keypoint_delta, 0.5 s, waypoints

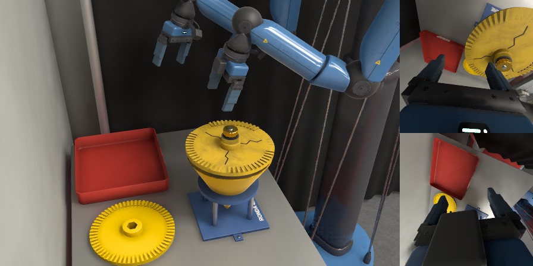R -98 583 1268, -32 95 -4, 66 25 71, 94. L 56 590 1052, -27 96 6, 36 16 -92, 94. Base. Camera 941, 0 56 83, 100 0 0

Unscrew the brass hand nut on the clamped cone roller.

R501500499 L500500500 B513493632
